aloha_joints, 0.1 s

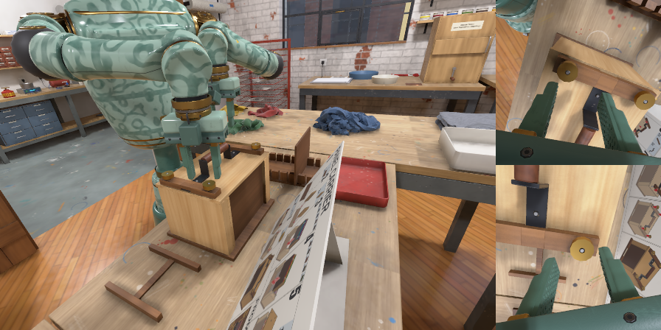R joints 82 9 -88 53 115 -103 119, 562 -83 230, -1 0 -100, 68 74 -1, 44. L joints 62 24 -66 112 122 -140 -103, 374 81 259, 0 0 -100, 83 56 0, 44. Torso joints 515. Base. Camera 962 -253 457, -73 51 -46, 60 80 -7
[1.087, 0.426, -1.153, 1.962, 2.133, -2.441, -1.804, 0.40, 1.434, 0.160, -1.536, 0.930, 2.003, -1.795, 2.075, 0.40, 0.515, 0.000, 0.000, 0.000]

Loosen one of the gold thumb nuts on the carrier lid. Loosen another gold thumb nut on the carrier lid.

[1.021, 0.411, -1.149, 1.971, 2.070, -2.443, -2.180, 0.40, 1.433, 0.160, -1.537, 0.931, 2.002, -1.794, 2.075, 0.40, 0.516, 0.000, 0.000, 0.000]
